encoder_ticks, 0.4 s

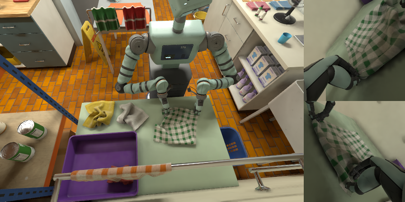R joints 33 34 -52 135 49 -120 101, 369 -78 853, 3 1 -100, 98 17 3, 16, tips 13 25 104, 18 54 105, 4 54 105. L joints 33 42 -46 133 55 -114 99, 396 129 853, -1 1 -100, -99 11 1, 0, tips 13 -37 102, 15 -48 105, 4 -47 104. Torso joints 241. Base. Camera 790 -212 1716, -50 5 -86, 8 100 1
2421,2434,1459,3579,2608,684,3203,16,13,25,104,18,54,105,4,54,105,2422,2529,1526,3560,2670,751,3173,0,13,-37,102,15,-48,105,4,-47,104,241,0,0,2048

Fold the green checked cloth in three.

2412,2441,1442,3589,2564,701,3202,7,13,30,104,18,50,105,4,51,105,2422,2529,1526,3559,2670,752,3172,0,16,-58,91,17,-31,97,4,-41,101,241,0,0,2048
